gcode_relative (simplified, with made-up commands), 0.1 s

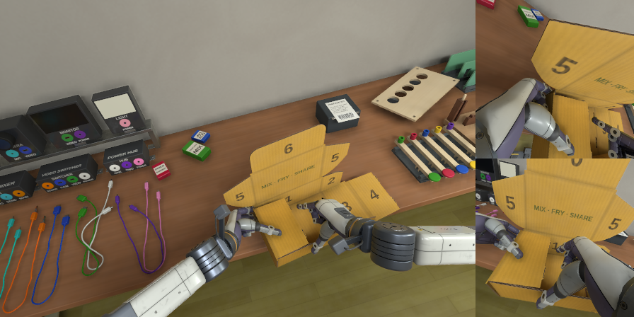R 503 103 80, 17 48 -86, 96 9 25, 70, tips 15 -12 123, 16 103 125, 6 44 75, -10 40 66, -21 39 60. L 547 205 69, 21 -88 -43, -86 -38 35, 75, tips 16 18 120, 15 -100 125, 6 -44 74, -10 -40 66, -21 -39 60. Base. Camera 161 218 736, 68 5 -73, -8 -99 -14

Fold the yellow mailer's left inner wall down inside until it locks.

T1 G91 G1 X-2.7 Y11.0 Z2.6 A2.7 B-1.4 C-1.5 S70.4
T2 G91 G1 X0.0 Y0.0 Z0.0 A0.0 B0.0 C0.0 S61.6
T2 M100 (thumb) 5.8 1.1 1.1
T2 M100 (index) 0.0 -1.3 -0.3
